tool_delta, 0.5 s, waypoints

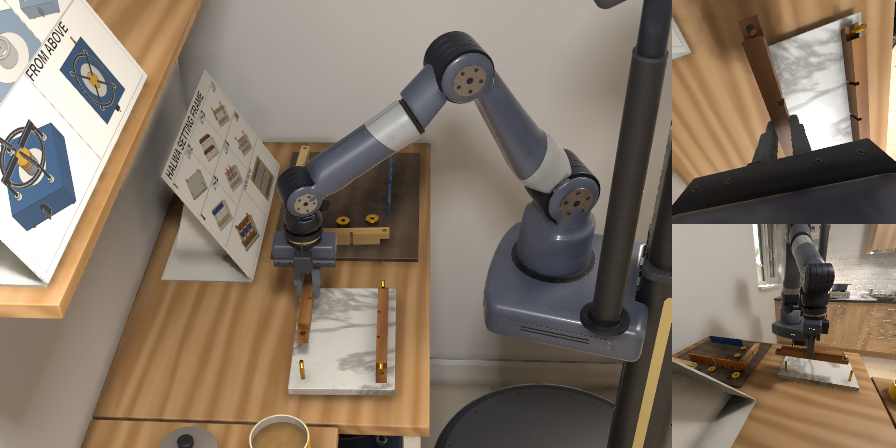R -103 1176 1337, 0 100 1, 100 0 -7, 19. Base. Camera 2138, -3 61 79, 100 4 0

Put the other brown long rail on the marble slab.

R473497516500500499481 B500500500
